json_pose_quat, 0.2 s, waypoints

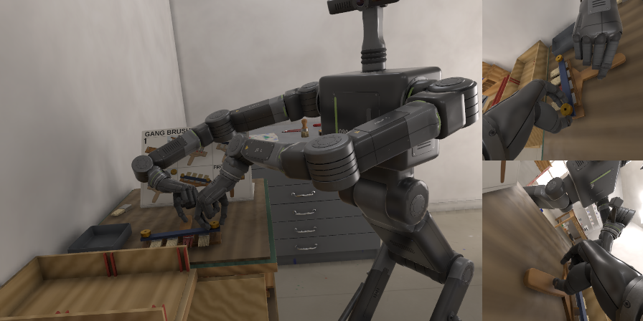R 461 -310 46, 1 47 -88, -72 61 32, 20, tips 15 23 125, 15 71 125, 6 43 74, -10 40 66, -21 39 60. L 446 -180 64, -1 1 -100, -96 27 1, 26, tips 16 -26 125, 25 -67 125, 6 -67 125, -10 -43 56, -22 -42 50. Base. Camera 822 660 473, -48 -84 -25, -85 52 -10
{"right": {"position": [0.461, -0.310, 0.046], "rotation": [0.099, -0.381, 0.892, 0.221], "gripper": 0.020, "thumb": [0.015, 0.023, 0.125], "index": [0.015, 0.071, 0.125], "middle": [0.006, 0.043, 0.074], "ring": [-0.010, 0.040, 0.066], "little": [-0.021, 0.039, 0.060]}, "left": {"position": [0.446, -0.180, 0.064], "rotation": [0.000, 0.602, -0.798, -0.005], "gripper": 0.026, "thumb": [0.016, -0.026, 0.125], "index": [0.025, -0.067, 0.125], "middle": [0.006, -0.067, 0.125], "ring": [-0.010, -0.043, 0.056], "little": [-0.022, -0.042, 0.050]}, "base": [0.000, 0.000, 0.000]}

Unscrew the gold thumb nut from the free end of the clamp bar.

{"right": {"position": [0.460, -0.310, 0.041], "rotation": [0.095, -0.380, 0.893, 0.223], "gripper": 0.029, "thumb": [0.020, 0.013, 0.125], "index": [0.015, 0.072, 0.125], "ring": [-0.011, 0.040, 0.066]}, "left": {"position": [0.446, -0.181, 0.064], "rotation": [0.001, 0.389, -0.921, -0.001], "gripper": 0.033, "thumb": [0.015, -0.022, 0.125], "index": [0.025, -0.071, 0.125], "middle": [0.006, -0.071, 0.125], "ring": [-0.010, -0.041, 0.061], "little": [-0.021, -0.040, 0.055]}}
